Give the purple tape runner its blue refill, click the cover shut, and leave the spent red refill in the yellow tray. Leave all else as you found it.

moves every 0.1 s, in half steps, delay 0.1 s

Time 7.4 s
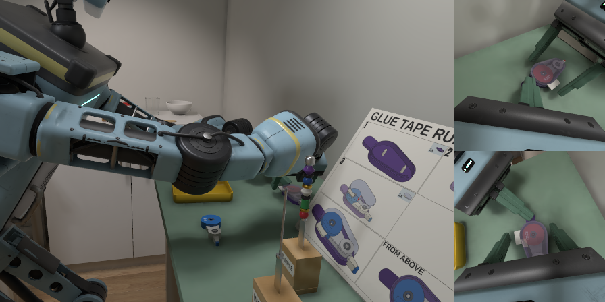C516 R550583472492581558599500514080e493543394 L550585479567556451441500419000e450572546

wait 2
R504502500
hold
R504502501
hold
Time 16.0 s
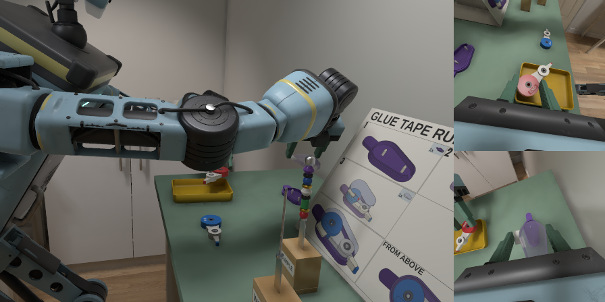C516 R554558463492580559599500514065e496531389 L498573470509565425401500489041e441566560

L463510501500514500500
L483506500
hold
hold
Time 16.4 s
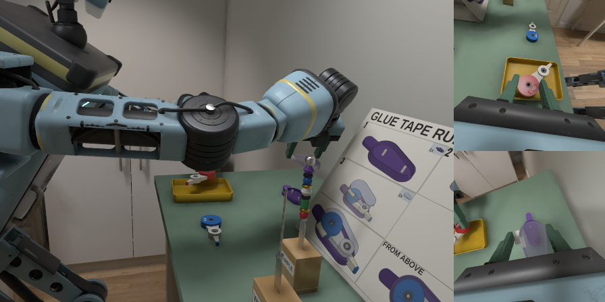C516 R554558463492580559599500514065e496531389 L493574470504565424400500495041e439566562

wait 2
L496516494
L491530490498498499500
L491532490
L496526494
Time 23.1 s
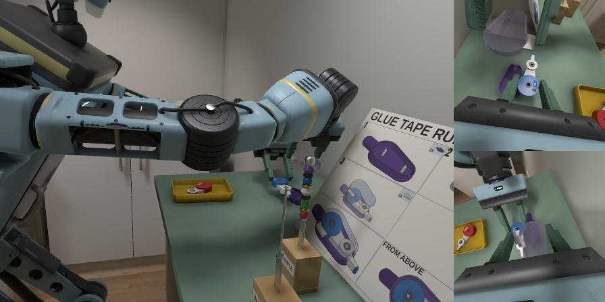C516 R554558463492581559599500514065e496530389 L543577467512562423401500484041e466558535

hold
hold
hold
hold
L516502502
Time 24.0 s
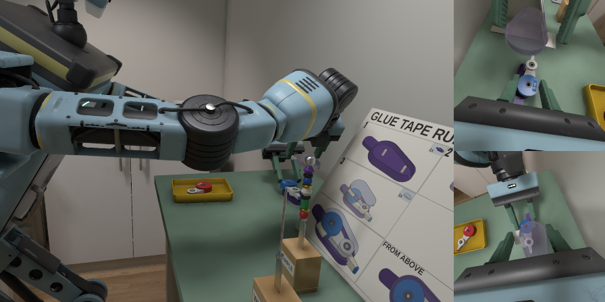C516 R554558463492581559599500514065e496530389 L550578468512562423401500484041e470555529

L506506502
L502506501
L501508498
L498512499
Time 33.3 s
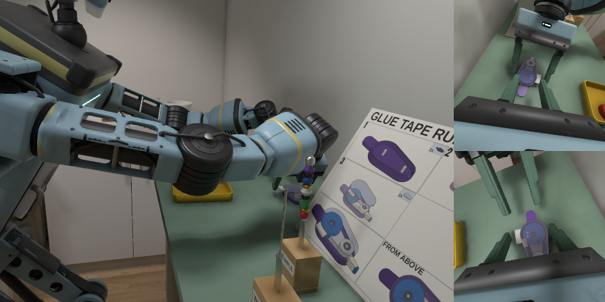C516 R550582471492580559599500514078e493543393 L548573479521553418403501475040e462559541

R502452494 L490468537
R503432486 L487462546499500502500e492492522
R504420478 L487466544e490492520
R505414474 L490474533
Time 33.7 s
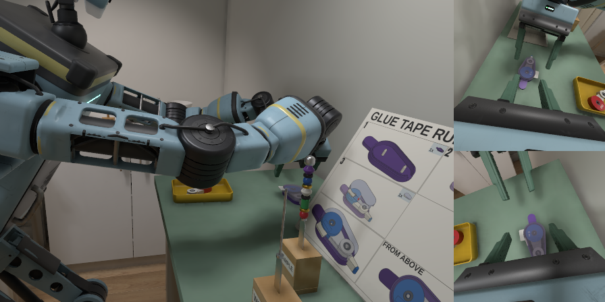C516 R551569469492581559599500514078e495537390 L546566488521553418403500475040e461557546

R505422474 L495480519
R503442480
R502466488
R502486494 L500500500
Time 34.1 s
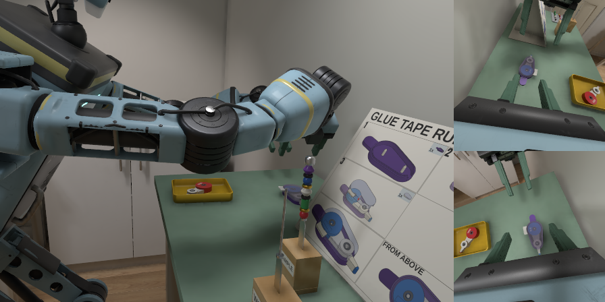C516 R551556464492580559599500514078e496530387 L545564491521553418403500475040e460556547

R501498498
hold
hold
hold
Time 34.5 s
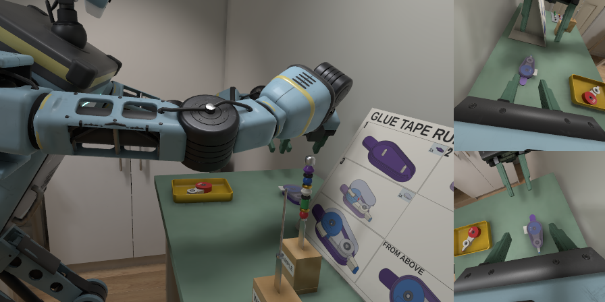C516 R551555464492580559599500514078e496530387 L545564491521553418403500475040e460556548

hold
hold
hold
hold
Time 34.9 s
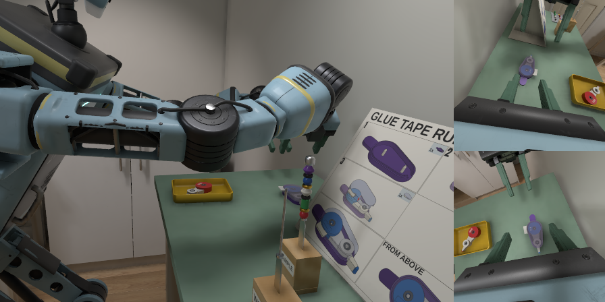C516 R551556464492580559599500514078e496530387 L545564491521553418403500475040e460556548

done
